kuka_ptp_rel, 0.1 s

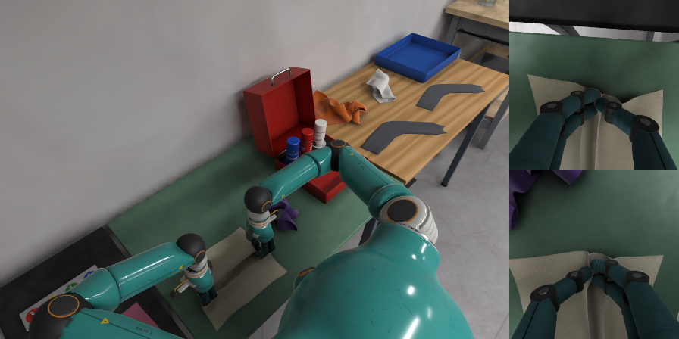R joints 87 48 -65 120 -100 94 89, 383 -79 20, -3 0 -100, -100 0 3, 0, tips 0 -11 146, 12 3 146, -12 2 147. L joints 115 62 -102 125 -90 65 85, 389 135 20, -1 0 -100, 100 0 -1, 0, tips 0 10 145, 12 -2 145, -12 -2 146. Torso joints 425. Base. Camera -43 319 948, 53 -48 -70, -69 -73 -2

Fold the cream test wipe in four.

R: PTP_REL {A1 1.31, A2 0.58, A3 1.23, A4 0.80, A5 1.55, A6 1.05, A7 0.49}
L: PTP_REL {A1 1.35, A2 1.02, A3 1.13, A4 0.33, A5 2.18, A6 1.35, A7 -0.84}
L: GRIP(0.4)
